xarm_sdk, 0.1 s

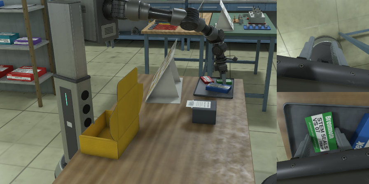R 499 -693 21, 10 -13 -99, -79 -61 0, 53. L 407 170 151, 21 0 -98, 0 -100 0, 40. Base. Camera -1290 -1483 726, 72 59 -37, 63 -78 -3
right.set_servo_cartesian([498.9, -693.0, 20.9, -179.9, -9.8, -52.4])
right.set_gripper_position(413)
left.set_servo_cartesian([407.1, 170.1, 151.3, -179.9, -12.2, 0.1])
left.set_gripper_position(310)
base.move(0.0, 0.0, 0.0)

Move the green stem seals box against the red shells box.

right.set_servo_cartesian([497.7, -687.7, 50.8, -179.9, -9.8, -56.5])
right.set_gripper_position(370)
left.set_servo_cartesian([407.3, 170.3, 151.4, -179.9, -12.2, 0.1])
